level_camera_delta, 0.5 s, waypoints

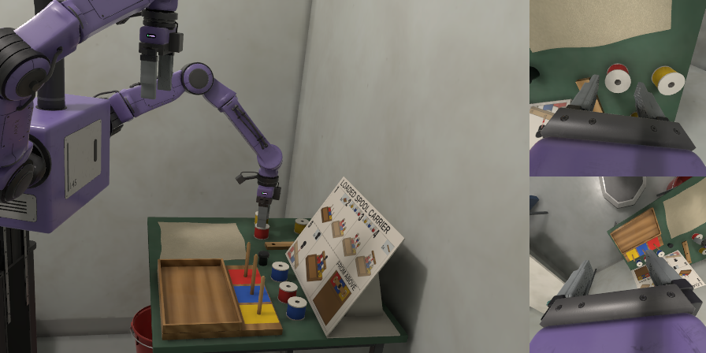R -199 214 1112, 0 100 0, 13 0 99, 94. L 69 705 1636, 0 100 0, 13 0 99, 64. Base. Camera 1569, 3 32 95, 99 -10 0

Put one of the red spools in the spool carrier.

R500500500 L499526499500500500500 B500500500
